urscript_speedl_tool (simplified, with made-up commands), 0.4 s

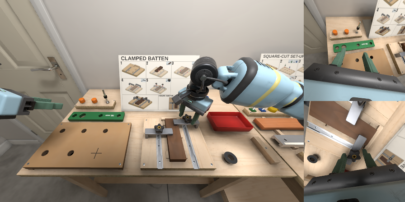R 152 334 286, 0 100 1, -67 -1 75, 49. L -346 233 262, 26 70 66, 93 0 -37, 52. Base. Head 0 40. Camera 421, 0 64 77, 100 0 0

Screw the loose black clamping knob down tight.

right: speedl(in_tool([0.000, 0.000, 0.002, -0.01, -0.01, -2.03]), a=5)
right: rq_move(142)
left: speedl(in_tool([0.000, 0.000, 0.000, 0.00, 0.00, 0.00]), a=5)
left: rq_move(134)
set_base([0.000, 0.000, 0.000])
set_head([0.00, 0.00])
